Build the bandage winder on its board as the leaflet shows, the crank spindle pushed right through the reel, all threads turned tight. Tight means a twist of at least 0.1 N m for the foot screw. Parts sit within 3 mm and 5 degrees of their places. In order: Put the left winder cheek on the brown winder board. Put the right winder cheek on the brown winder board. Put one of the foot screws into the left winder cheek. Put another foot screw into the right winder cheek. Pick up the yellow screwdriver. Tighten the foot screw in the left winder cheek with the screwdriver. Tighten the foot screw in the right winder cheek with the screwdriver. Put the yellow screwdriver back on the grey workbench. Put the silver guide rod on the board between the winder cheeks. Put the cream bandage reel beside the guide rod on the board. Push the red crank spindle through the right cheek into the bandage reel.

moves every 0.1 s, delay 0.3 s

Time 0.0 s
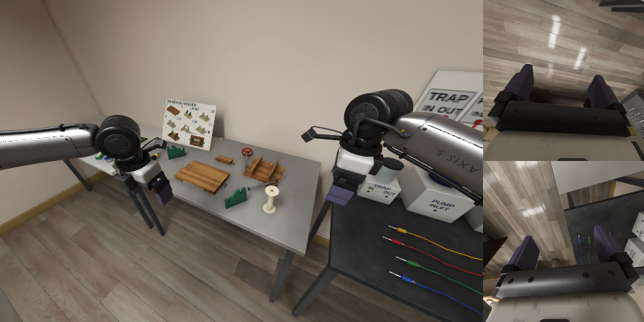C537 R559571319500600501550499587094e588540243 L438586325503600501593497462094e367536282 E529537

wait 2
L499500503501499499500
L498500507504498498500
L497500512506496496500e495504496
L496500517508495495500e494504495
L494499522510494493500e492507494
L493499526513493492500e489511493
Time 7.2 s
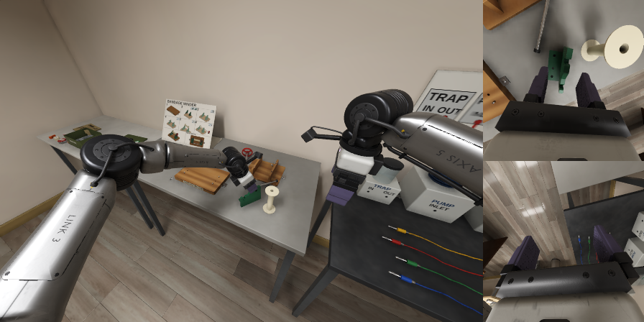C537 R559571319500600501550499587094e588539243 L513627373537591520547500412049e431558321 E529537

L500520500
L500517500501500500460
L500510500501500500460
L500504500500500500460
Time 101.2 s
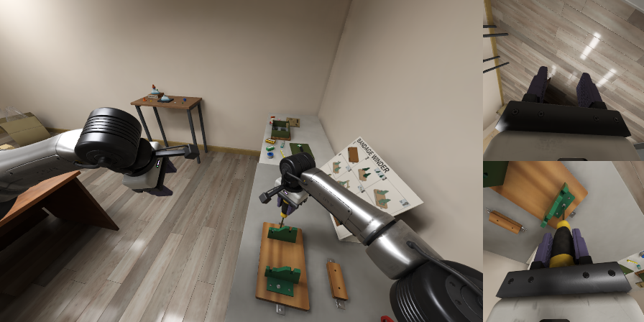C537 R538618337500600500436500577031e569572261 L452574324508591540504540408052e371559297 E529537

R500507501500504500500
R500506500500524500500
R500503499500545500500
R500503499500557500500
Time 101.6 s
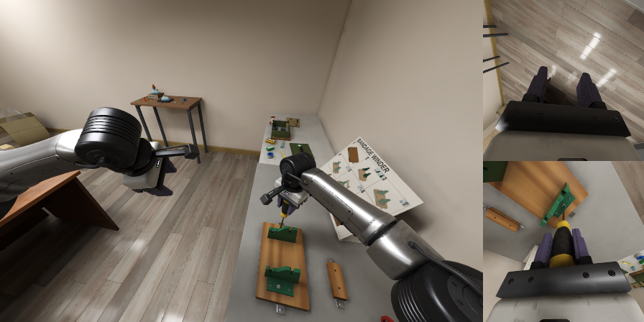C537 R539618337500600500435500576031e569572261 L452574324508591540504540408052e371559297 E529537

R500503499501560500500
R499503499500560499500
R499503500500560499500
R499503500500560500500e500495499
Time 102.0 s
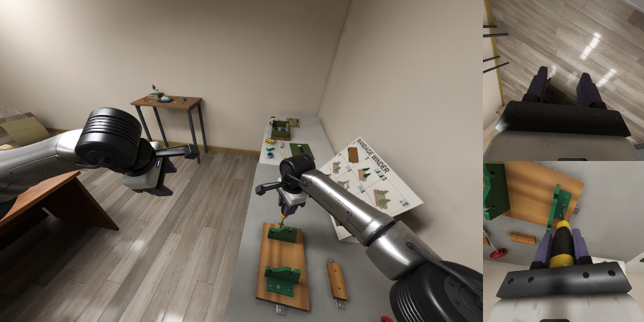C537 R539619337500600499483500598031e569572261 L452574324508591540504540408052e371559296 E529537

R500503500501560500500
R500503500501560500500
R499503500500560499500
R499503500500560499500
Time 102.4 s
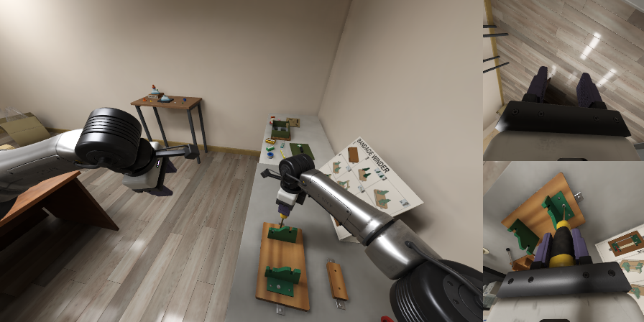C537 R538619336500600499563501578031e569571261 L452574324508591540504540408052e372559296 E529537

R500503500501560499500
R500503500501560500500
R500503500500561500500
R500503501500560500500
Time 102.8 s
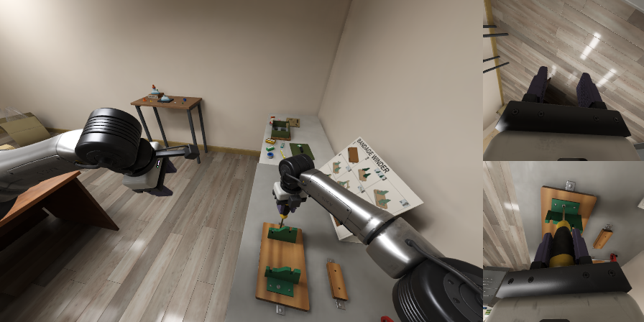C537 R538619336500600499600500493031e568569261 L452574324508591540504540408052e371559296 E529537

R500503501500560499500
R500503500500560499500
R501503500500560500500
R501503500500560500500
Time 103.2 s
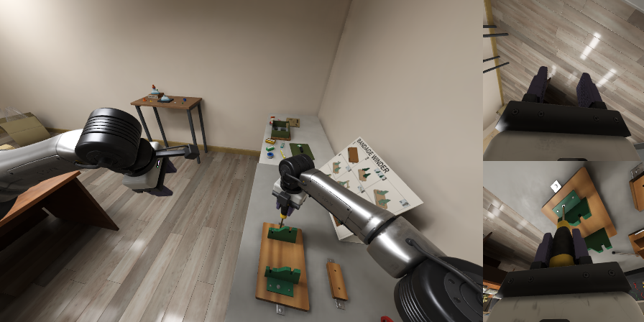C537 R538619337499600499560500420031e568569261 L452574324508591540504540408052e371559296 E529537

R501503500500561500500
R501503500500560499500
R501503500500556499500
R501503500500537500500
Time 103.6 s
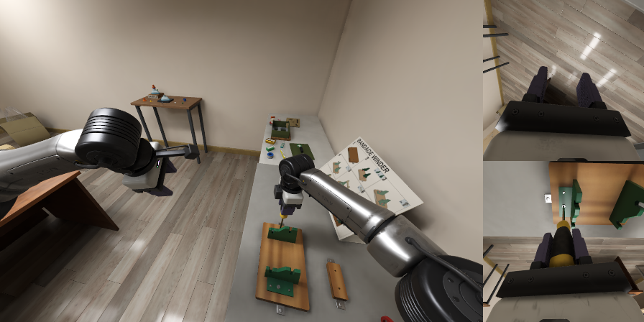C537 R538619337499600500489500401031e568568261 L452574324508591540504540408052e371559296 E529537

hold
hold
hold
R500499500
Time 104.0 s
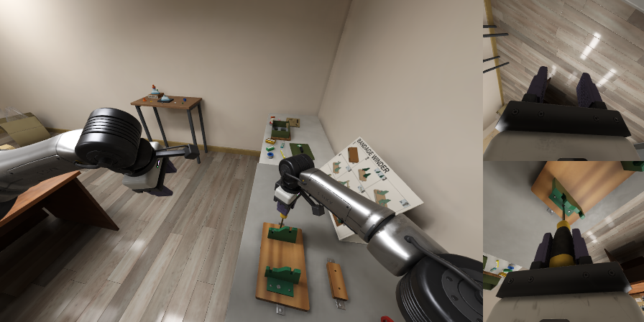C537 R538619337500600500426500433031e567567261 L452574324508591540504540408052e371559296 E529537

R500496500500497499500
R500496500500477500500
R500498500500455500500
R500500499500443500500
R499499499501441500500
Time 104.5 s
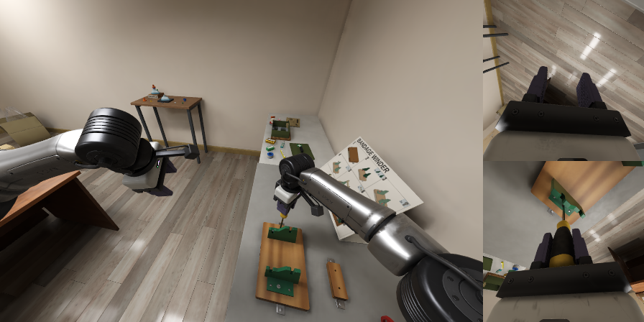C537 R538619337500600500425500434031e567566261 L452574324508591540504540408052e371559297 E529537

R500499500500441500500
R500499500500441500500
R500500500500440500500
R500500499500440500500
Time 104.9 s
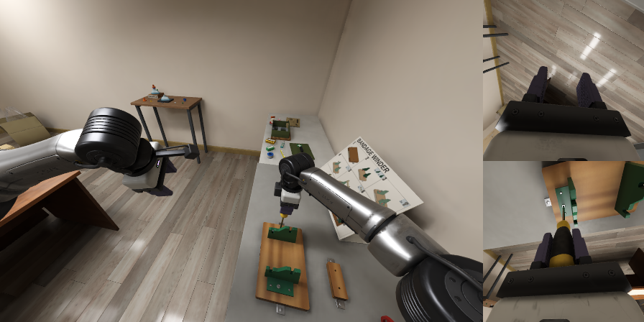C537 R538618337500600500499500400031e568568261 L452574324508591540504540408052e372559297 E529537

R500500499500441500500
R500500499500441500500
R500500500500441500500
R500500500500440500500
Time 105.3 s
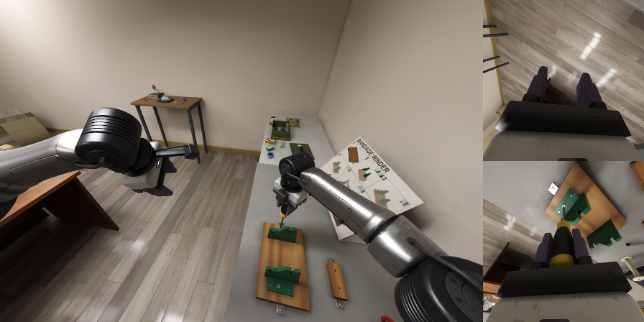C537 R538618336500600500576500434031e568569261 L452574324508591540504540408052e372559297 E529537

R500500500500440500500
R501500500500441500500
R501500500500441500500
R501500500500441500500
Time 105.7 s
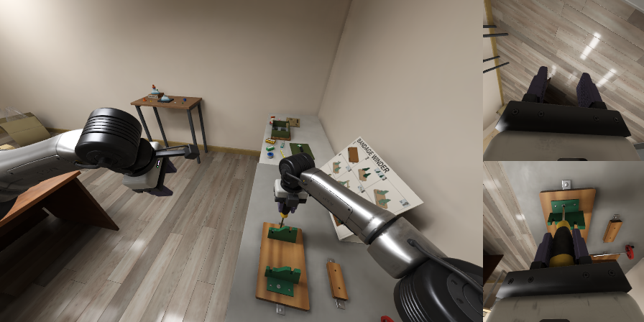C537 R538618336500600500600500503031e569570261 L452574324508591540504540408052e371559297 E529537

R500500500500440500500
R500500500500440500500
R500500501500441500500
R501500501500441500500
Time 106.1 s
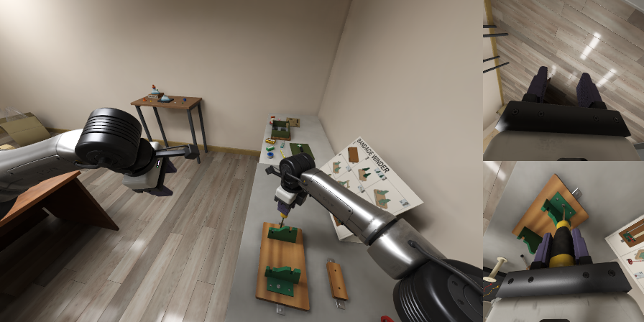C537 R538618336500600500555500584031e569571261 L452574324508591540504540408052e371559297 E529537

R500500501500441500500
R500499500500444500500
R500499500500464500500
R500499500500486500500
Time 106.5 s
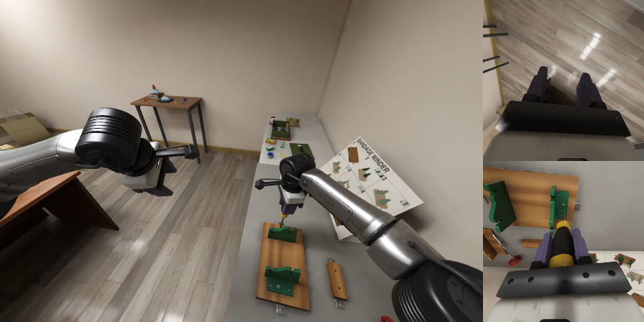C537 R539618337500600500472500596031e569571261 L452574324508591540504540408052e371559297 E529537

R500500500
hold
hold
R501503500
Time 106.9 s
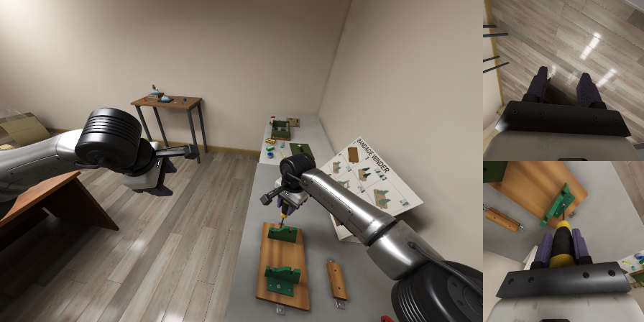C537 R539618337500600500435500576031e569572261 L452574324508591540504540408052e371559297 E529537

R501506500500504500500
R500506500500524500500
R500503500500545500500
R500503500500557500500
R499503499500560500500
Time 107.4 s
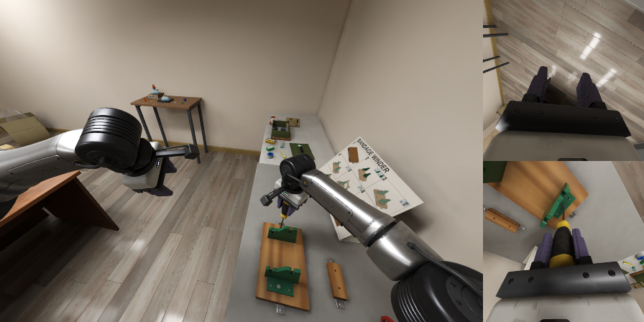C537 R539619337500600500439500579031e569572261 L452574324508591540504540408052e371559296 E529537

R499503500500560499500
R499503500500560499500
R499503500501560500500
R500503499501560500500
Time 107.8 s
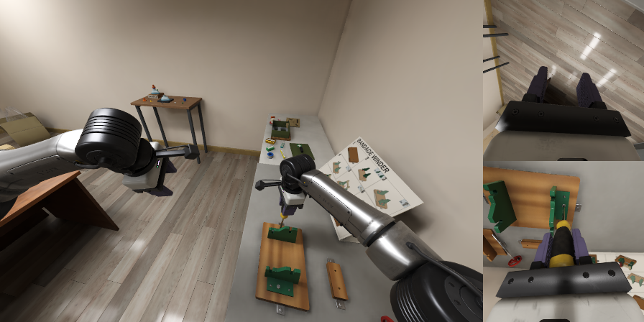C537 R539619336500600499504501600031e569572261 L452574324508591540504540408052e371559296 E529537

R500503500501560500500
R500503500500560500500
R499503501500560499500
R499503500500560499500
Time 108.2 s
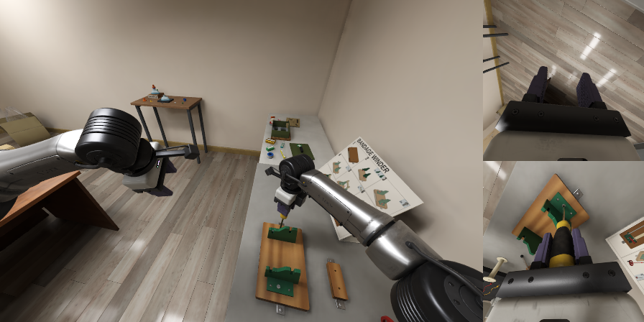C537 R538619336500600499578501563031e569572261 L452574324508591540504540408052e371559296 E529537

R500503500501560499500e500494500
R500503500501560500500
R500503501500561500500
R500503501500561499500
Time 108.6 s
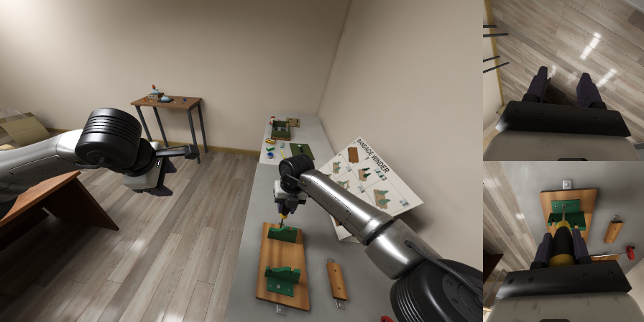C537 R538619336500600499598500482031e568571261 L452574324508591540504540408052e371559296 E529537

R500503501500560499500
R501503500500560499500
R501503500500560500500
R501503500500560500500
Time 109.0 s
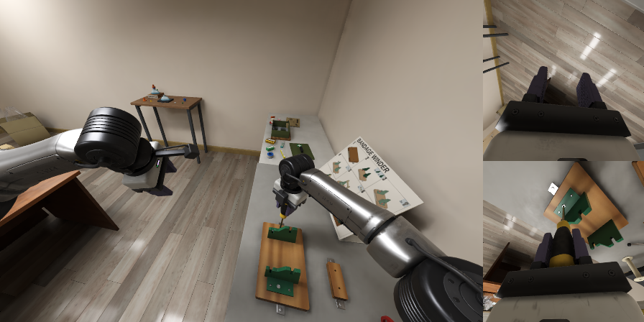C537 R538619337500600500550500414031e568569261 L452574324508591540504540408052e371558296 E529537

R501503500500560500500
R501503500500556499500
R501503500500537499500
hold
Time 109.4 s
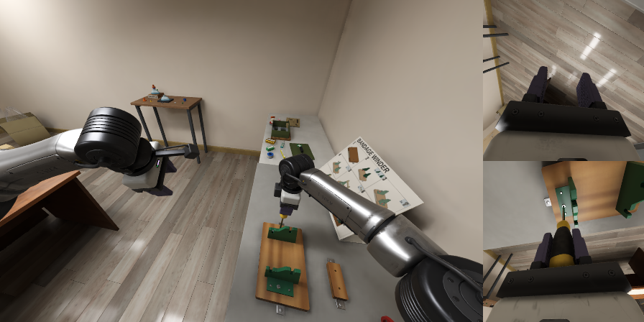C537 R538619337499600500468500405031e568568261 L452574324508591540504540408052e372558296 E529537

hold
hold
R501499500
R501496500500497500500
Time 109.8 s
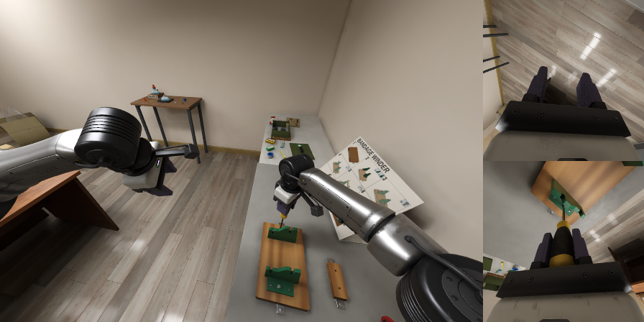C537 R538619337500600500424500435031e567567261 L452574324508591540504540408052e372558296 E529537

R500496500500477500500
R500497500500455500500
R499500500500443500500
R500500499500441500500
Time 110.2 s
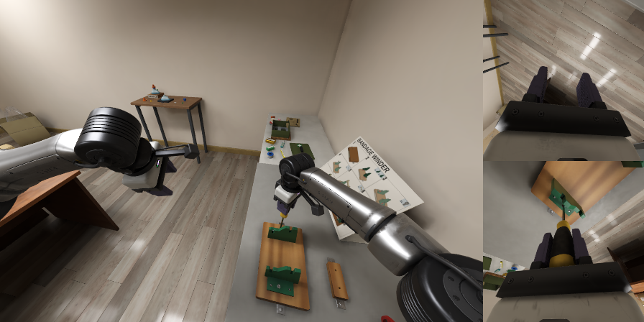C537 R538618337500600500433500426031e567567261 L452574324508591540504540408052e372558297 E529537

R500500499500441500500
R500499500501440500500
R500500500500440500500
R500500499500441500500
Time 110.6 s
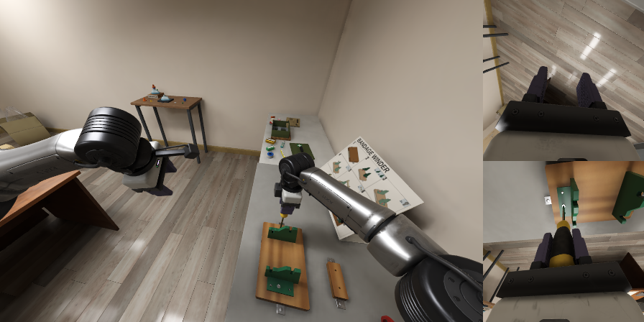C537 R538618337500600500499500400031e568568261 L452574324508591540504540408052e372558297 E529537

R500500499500441500500
R500500499500441500500
R500500500500440500500
R500500500500440500500
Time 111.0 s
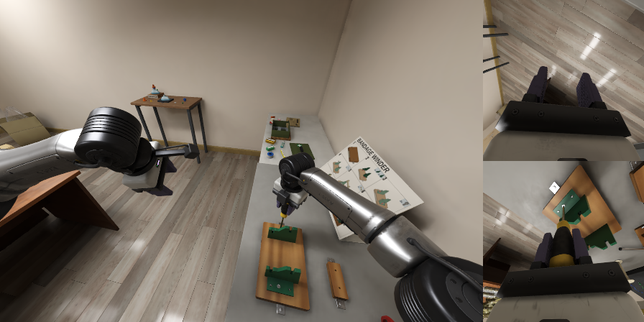C537 R538618337500600500582500442031e569569261 L452574324508591540504540408052e372558297 E529537

R501500500500441500500
R501500500500441500500
R500499500500441500500
R500499500500441500500
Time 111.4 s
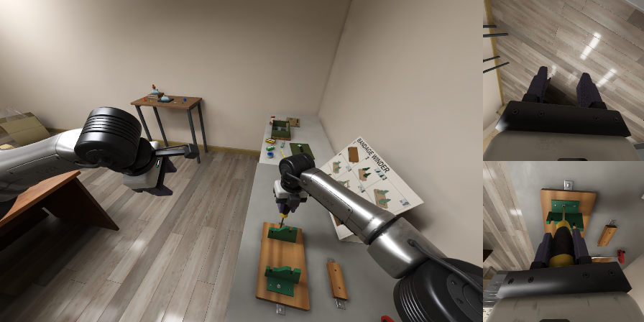C537 R538618336500600500597500524031e569570261 L452574324508591540504540408052e372558297 E529537

R500500500500440500500
R501500500500440500500
R501500500500441500500
R501500501500441500500
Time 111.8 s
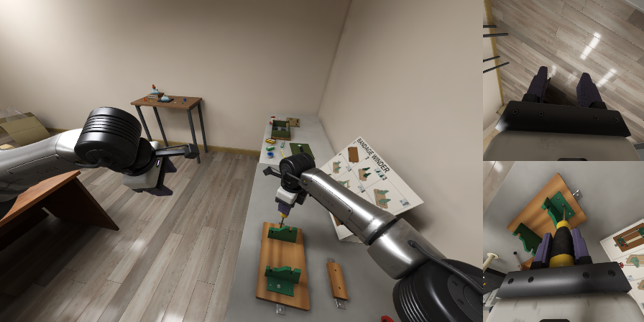C537 R538618336500600500555500584031e569570261 L452574324508591540504540408052e372558297 E529537

R500500501500441500500
R499500501500444500500
R500500500500464500500
R500500500500486500500
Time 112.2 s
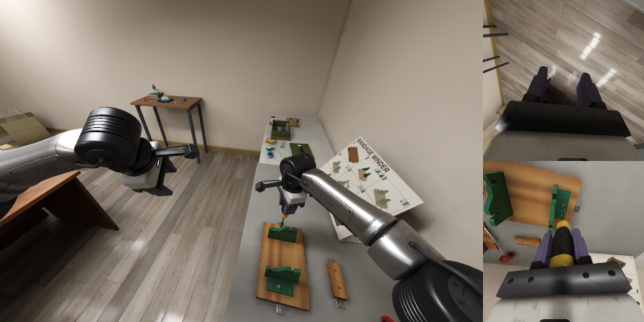C537 R539618337500600500472500596031e569571261 L452574324508591540504540408052e372558297 E529537

hold
hold
R500503500
R500505500500504500500
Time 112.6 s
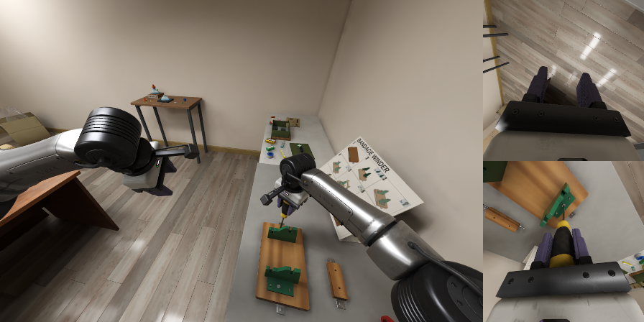C537 R539618337500600500435500576031e569572261 L452574324508591540504540408052e372558297 E529537

R500505500500524500500
R500502500500545500500
R500503499500557500500
R500503499500560500500
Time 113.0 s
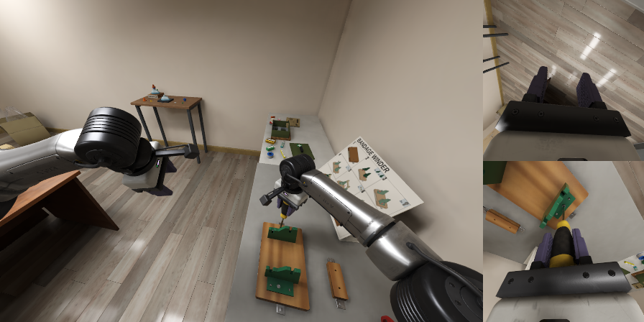C537 R539619337500600500439500579031e569572261 L452574324508591540504540408052e372558297 E529537

R500503500500560500500
R499503500500560500500
R499503500500560499500
R499503500501560499500
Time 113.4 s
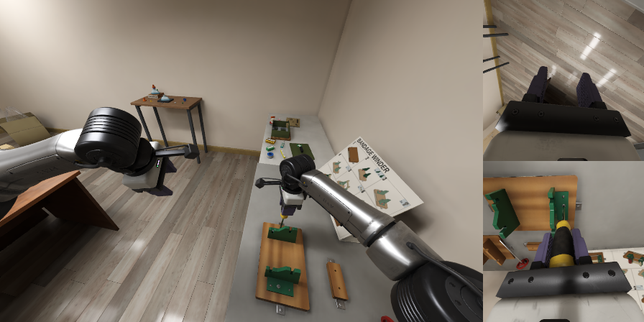C537 R539619336500600499525501597031e569572261 L452574324508591540504540408052e372558296 E529537

R499503500501561500500
R500503500501561500500
R500503500501560500500
R500503500501560500500
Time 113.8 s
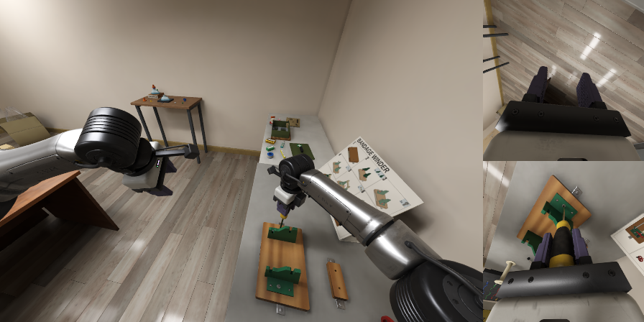C537 R538619336500600499584500554031e569572261 L452574324508591540504540408052e372558296 E529537

R500503501500560500500
R500503501500560499500
R500503501500560499500e499495499
R500503501501560499500
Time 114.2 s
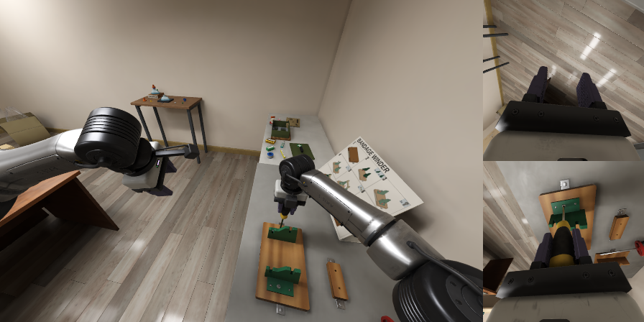C537 R538619336499600500596501471031e569571261 L452574324508591540504540408052e372558296 E529537

R501503501501560499500
R501503501500560499500
R501503500500561500500
R501503500501561499500
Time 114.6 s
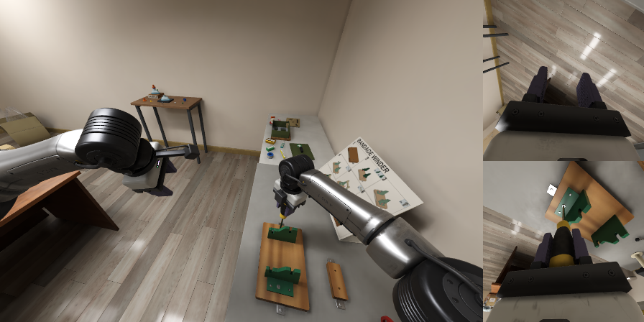C537 R538620337500600500541500409031e568570261 L452574324508591540504540408052e371559296 E529537

R501503500501560499500
R502503500500556500500
R502503500500536500500
R501503500500515500500
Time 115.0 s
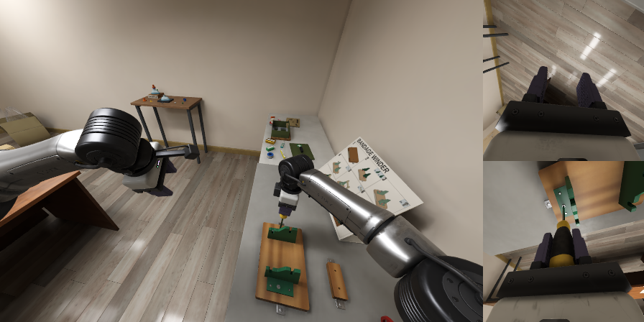C537 R538620337500600500448500414031e568568261 L452574324508591540504540408052e371559296 E529537

hold
hold
R501499500
R501496500500496499500
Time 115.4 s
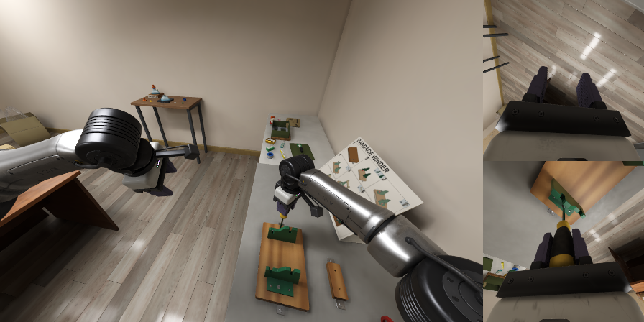C537 R538620337500600500424500435031e568568261 L452574324508591540504540408052e371559296 E529537

R500495500500476499500
R500497500500455500500
R500499500500444500500
R500500499500441500500
R499500499500441500500
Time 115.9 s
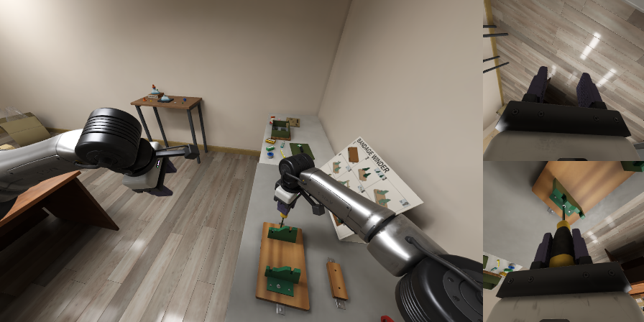C537 R538618337500600500434500425031e568567261 L452574324508591540504540408052e372559297 E529537

R500500500500441500500
R500500500500440500500
R500500499500440500500
R500500499500441500500
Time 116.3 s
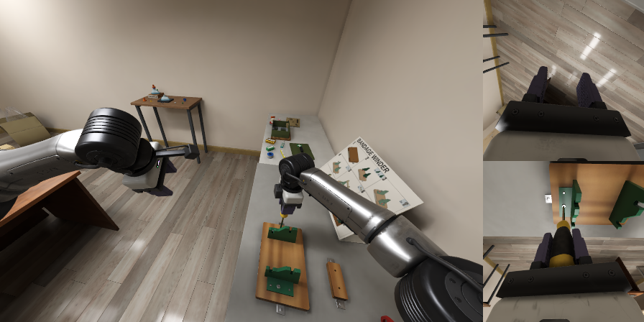C537 R538618337500600500520500402031e568569261 L452574324508591540504540408052e372559297 E529537

R500500500500441500500
R500500500500440500500
R500500500500440500500
R501500499500441500500
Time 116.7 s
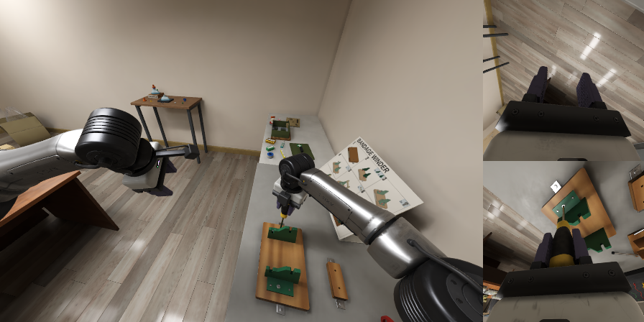C537 R538618336500600500587500451031e569570261 L452574324508591540504540408052e372559297 E529537

R501500499500441500500
R500499500500441500500
R500499501500441500500
R500500501500440500500
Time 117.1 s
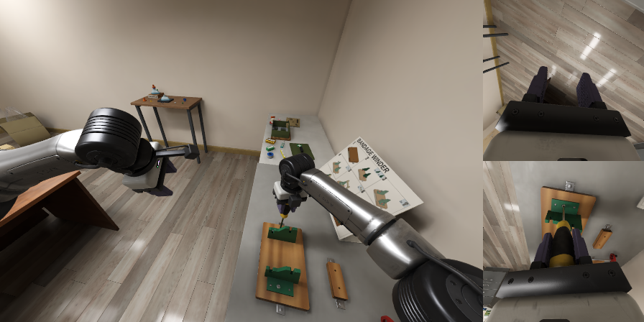C537 R538619336500600500594500535031e569571261 L452574324508591540504540408052e371559297 E529537

R501500500500440500500
R501500500500441500500
R501500500500441500500
R500500501500441500500
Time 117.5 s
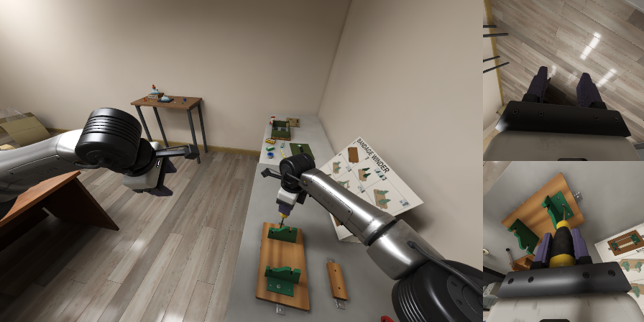C537 R538618336500600500535500594031e569571261 L452574324508591540504540408052e371559296 E529537

R500499501500444500500
R500499501500464500500
R500500500500486500500
hold
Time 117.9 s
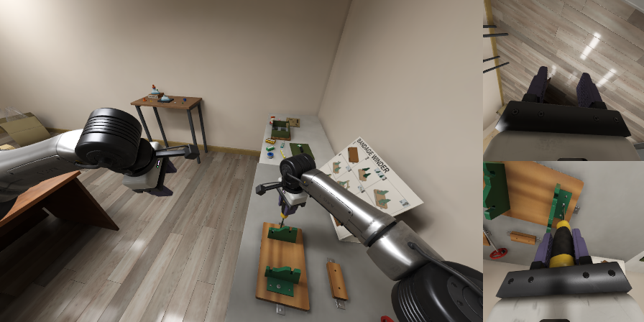C537 R539619337500600500462500593031e569572261 L452574324508591540504540408052e371559296 E529537

hold
R500503500
R500506500500504500500
R500505500500523500500
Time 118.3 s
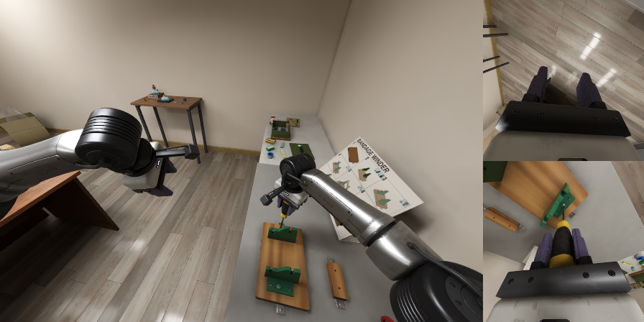C537 R539618337500600500435500576031e569572261 L452574324508591540504540408052e371559296 E529537

R500502500500544500500
R500502499500555499500
R500502499500558499500
R500502499500558500500
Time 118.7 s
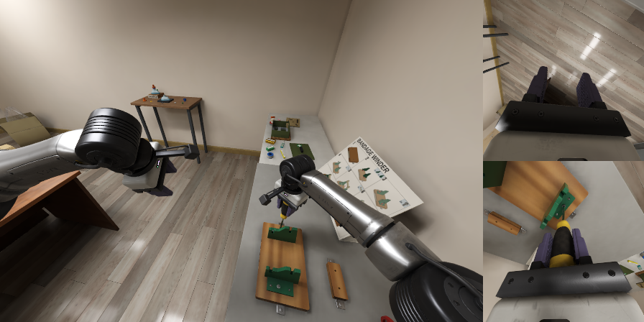C537 R539620337500600500452500588031e569573261 L452574324508591540504540408052e371559296 E529537

R500503499500558500500
R499503500500557500500
R499503500500558500500
R499503500500558499500
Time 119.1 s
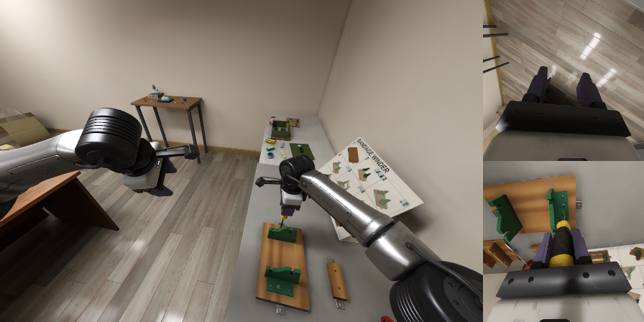C537 R539620336500600500532501595031e569572261 L452574324508591540504540408052e372559296 E529537

R499503500500558500500
R499503500501558500500
R500503500501558500500
R500503501500558500500
